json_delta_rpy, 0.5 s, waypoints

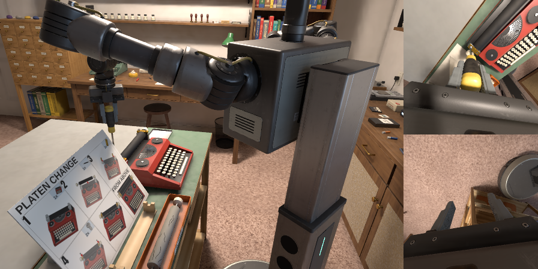R 468 -495 1021, 0 0 -100, -94 34 0, 68. L 505 377 1082, 0 0 -100, -35 -94 0, 29. Base. Camera -406 723 1472, 68 -59 -44, -65 -76 2

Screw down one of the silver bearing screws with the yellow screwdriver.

{"right": {"position": {"x": -0.1, "y": -0.2, "z": -0.1}, "rotation": {"roll": 0.3, "pitch": 0.3, "yaw": -0.1}}, "left": {"position": {"x": -1.0, "y": -1.1, "z": -7.1}, "rotation": {"roll": 0.0, "pitch": 0.0, "yaw": -0.2}, "grip": 0.00}, "base": {"forward": 0.0, "left": 0.0, "turn_left": -0.1}}
